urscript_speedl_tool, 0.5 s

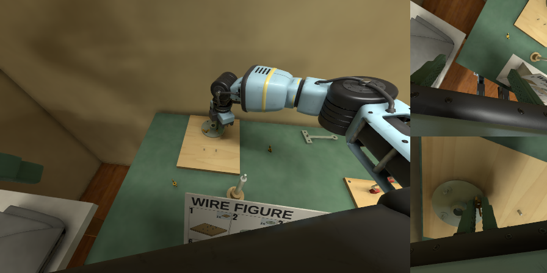R 61 491 422, -1 100 0, 38 0 -92, 12. L -249 151 59, -5 97 24, 98 1 17, 110. Base. Head -10 52. Camera 532, 0 79 62, 100 0 0

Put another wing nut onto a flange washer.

speedl(in_tool([0.000, 0.000, 0.018, 0.00, 0.00, 0.00]), a=5) # right
rq_move(255) # right
speedl(in_tool([0.000, 0.000, 0.000, 0.00, 0.00, 0.00]), a=5) # left
rq_move(0) # left
set_base([0.000, 0.000, 0.000])
set_head([0.00, 0.00])
